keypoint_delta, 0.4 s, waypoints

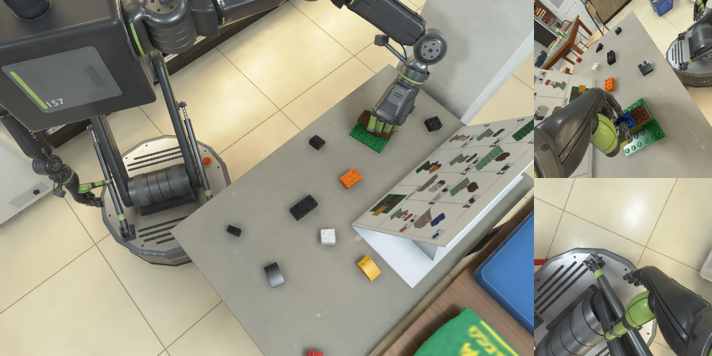R -597 1244 492, 75 63 21, -50 74 -44, 96, tips 15 -12 123, 21 106 124, 4 106 125, -13 107 122, -28 104 102. L 274 836 520, 4 100 4, 60 -6 80, 3, tips 17 -34 105, 18 -61 108, 6 -43 74, -10 -40 66, -22 -39 60. Base. Camera 1624, -1 92 40, 100 2 0

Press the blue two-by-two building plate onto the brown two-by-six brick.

R500500500501500499501500500t500500500i500500500r500500500 L499509501497500496503499504t501498500i500503498m500500498r500500498l501500498 B500500500
